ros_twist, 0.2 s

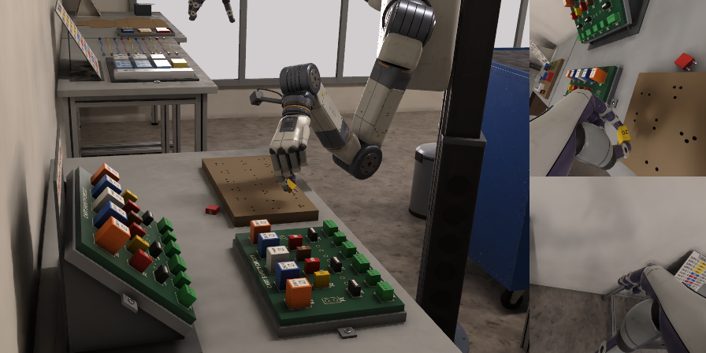R 613 -64 327, 0 0 -100, 100 0 0, 96, tips 15 -12 123, 21 106 124, 4 106 125, -13 107 122, -28 104 102. L 297 532 69, -20 4 -98, -24 -97 1, 10, tips 15 -29 124, 16 -63 125, 7 -45 63, -10 -42 57, -22 -41 51. Base. Camera 149 1815 554, 14 -93 -35, -99 -17 4

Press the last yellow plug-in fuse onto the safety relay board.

right_twist: {linear: {x: 0.000, y: 0.000, z: 0.000}, angular: {x: 0.00, y: 0.00, z: 0.00}}
right_gripper: {position: 0.096}
right_thumb: {thumb_x: 0.000, thumb_y: 0.000, thumb_z: 0.000}
right_index: {index_x: 0.000, index_y: 0.000, index_z: 0.000}
right_middle: {middle_x: 0.000, middle_y: 0.000, middle_z: 0.000}
right_ring: {ring_x: 0.000, ring_y: 0.000, ring_z: 0.000}
right_little: {little_x: 0.000, little_y: 0.000, little_z: 0.000}
left_twist: {linear: {x: 0.035, y: -0.002, z: 0.004}, angular: {x: -0.33, y: -0.88, z: -0.85}}
left_gripper: {position: 0.000}
left_thumb: {thumb_x: 0.000, thumb_y: 0.000, thumb_z: 0.000}
left_index: {index_x: 0.000, index_y: 0.000, index_z: 0.000}
left_middle: {middle_x: 0.000, middle_y: -0.001, middle_z: -0.005}
left_ring: {ring_x: -0.005, ring_y: -0.004, ring_z: -0.004}
left_little: {little_x: -0.003, little_y: -0.007, little_z: -0.002}
cmd_vel: {linear: {x: 0.000, y: 0.000}, angular: {z: 0.00}}
